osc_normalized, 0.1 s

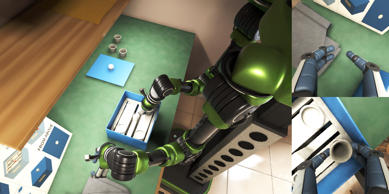R 348 113 83, 7 -27 -96, -41 -88 22, 43, tips 0 -30 145, 12 31 147, -12 29 146. L 398 498 141, 36 31 -88, 64 -77 -1, 30, tips 0 24 145, 12 -23 147, -12 -23 146. Base. Camera 183 618 934, 21 -54 -81, -88 -47 9

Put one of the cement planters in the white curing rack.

[0.000, 0.000, 0.000, 0.000, 0.000, 0.000, 0.54, 0.000, -0.047, 0.014, 0.000, 0.043, 0.009, 0.000, 0.037, 0.009, 0.000, 0.000, 0.000, 0.000, 0.000, 0.000, 0.53, 0.000, 0.000, 0.000, 0.000, 0.000, 0.000, 0.000, 0.000, 0.000, 0.000, 0.000, 0.000]
